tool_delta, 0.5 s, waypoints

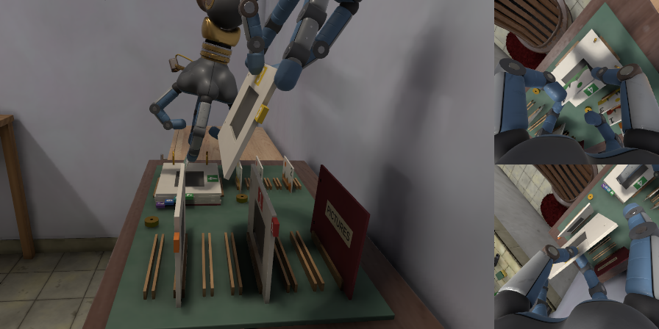R 26 33 462, -42 91 -6, 90 42 11, 0, tips 0 -10 178, 115 0 177, 0 9 178, -116 0 177. L -103 222 725, -23 97 -3, -13 0 99, 84, tips 0 51 180, 35 0 132, 0 -53 180, -34 0 132. Base. Camera 1217, 2 34 94, 100 -5 0

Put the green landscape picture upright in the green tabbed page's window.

R500500501500500500500t500521486i500500500m501470478r500500500 L505497514500503500485t500497499i500500500m500503500r500500500 B500500500
